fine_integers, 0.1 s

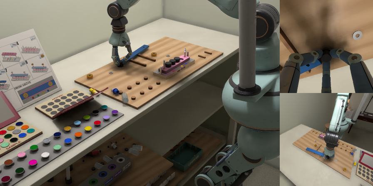R 574 117 38, 0 0 -100, 79 61 0, 18, tips 0 -17 146, 15 8 147, -14 8 146. Base. Camera -527 1275 779, 56 -66 -50, -77 -64 -1
57438,11666,3815,13800,28200,33,1802,0,-1736,14650,1485,849,14679,-1434,829,14648,0,0,0

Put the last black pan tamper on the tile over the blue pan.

57290,11701,4017,13517,28244,-283,322,0,-891,14267,359,193,14093,-370,165,14056,2,-1,0
